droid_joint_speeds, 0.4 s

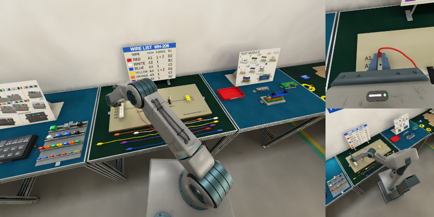R joints -41 62 13 72 99 -31 -82, 623 507 913, 65 16 -74, 23 -97 0, 11. Torso joints 599. Base. Camera -1 153 1604, 62 2 -78, 3 -100 0

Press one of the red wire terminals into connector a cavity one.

[0.00, 0.01, 0.01, -0.01, 0.01, 0.00, -0.02, 0.77, 0.000, 0.000, 0.000, 0.000]
